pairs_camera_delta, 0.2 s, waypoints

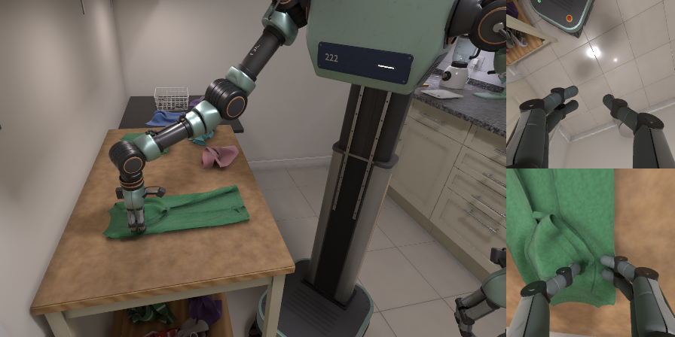R -338 158 890, -9 79 61, 17 62 -77, 29, tips 0 -24 146, 12 22 146, -12 23 147. L 402 285 508, -5 86 50, 96 18 -21, 35, tips 0 27 145, 12 -26 147, -12 -26 146. Base. Camera 632, 5 -86 -50

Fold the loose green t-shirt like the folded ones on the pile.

R: position x=+2 y=+7 z=-9 rotation rx=-2.7 ry=+0.3 rz=-0.8 thumb thumb_x=+0 thumb_y=-1 thumb_z=+0 index index_x=+0 index_y=+1 index_z=+0 middle middle_x=+0 middle_y=+1 middle_z=+0 | L: position x=+0 y=+0 z=+0 grip=+1 thumb thumb_x=+0 thumb_y=+0 thumb_z=+0 index index_x=+0 index_y=+0 index_z=+0 middle middle_x=+0 middle_y=+0 middle_z=+0 | base forward=+0 left=+0 turn_left=+0.0
